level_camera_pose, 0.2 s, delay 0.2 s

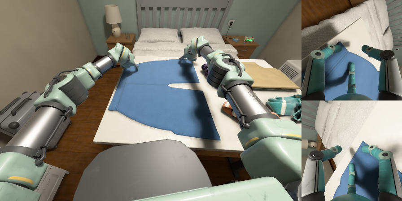R 264 400 792, 5 64 77, -4 77 -64, 58, tips 0 -37 147, 32 18 147, -32 18 146. L -134 400 700, 5 64 77, 4 -77 64, 58, tips 0 37 147, 32 -18 146, -32 -18 146. Base. Head -8 48. Camera 1260, 0 75 67, 100 0 0
R566600448505564577496577436058t500500500i500500500m500500500 L466600425505564577504423564058t500500500i500500500m500500500 B500500500 E500500

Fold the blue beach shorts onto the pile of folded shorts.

R566601447505564576496577436059 L466601425505564577504423564058i500500501
